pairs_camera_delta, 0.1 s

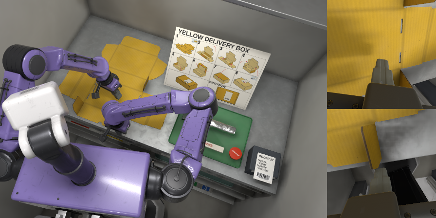R -193 101 1199, -3 42 91, 93 33 -12, 0. L -209 -61 1251, 27 50 82, 79 38 -49, 0. Base. Camera 1186, 3 -42 -91

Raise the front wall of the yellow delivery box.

R: position x=+1 y=+2 z=+3 rotation rx=-0.1 ry=+0.1 rz=+0.0 | L: position x=+26 y=+12 z=+46 rotation rx=-1.5 ry=+10.5 rz=+1.7 | base forward=+0 left=+0 turn_left=+0.0
